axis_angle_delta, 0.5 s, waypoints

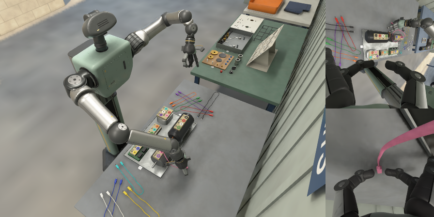R 664 -97 10, 17 22 -96, -71 70 4, 22, tips 0 -21 129, 23 103 129, 0 19 131, -23 103 129. L 424 330 414, 23 -52 -83, -7 -85 52, 22, tips 0 21 129, 23 -103 129, 0 -19 130, -23 -100 132. Base. Camera 905 -640 1247, -38 54 -75, 84 55 -4

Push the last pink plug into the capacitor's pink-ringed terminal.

right position: -0.1 0.0 -1.5; gripper: 2.1; thumb: 0.0 0.0 -0.1; index: 0.0 0.0 0.1; middle: 0.0 0.0 0.0; ring: 0.0 0.0 0.0
left position: 0.0 0.0 0.0; gripper: 2.2; thumb: 0.0 0.0 0.0; index: 0.0 0.1 0.0; middle: 0.0 0.0 0.0; ring: 0.0 -0.4 -0.4
base: 0.0 0.0 0.0
